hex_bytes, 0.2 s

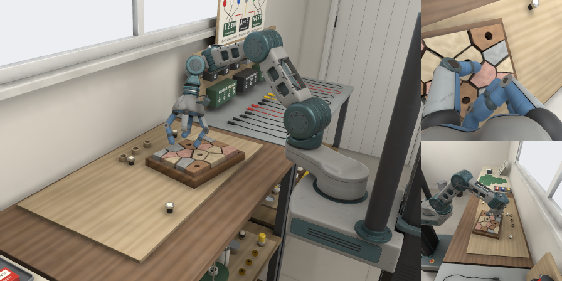R -54 618 1307, -8 88 -46, -99 -1 16, 64, tips 0 -42 157, -23 0 97, 0 41 158, 15 0 130. Base. Camera 719, 3 42 91, 100 -6 0

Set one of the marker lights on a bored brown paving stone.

81C88281182B7977C7BC480088C7FFA48800AD380076B7FE5D3800988800800800
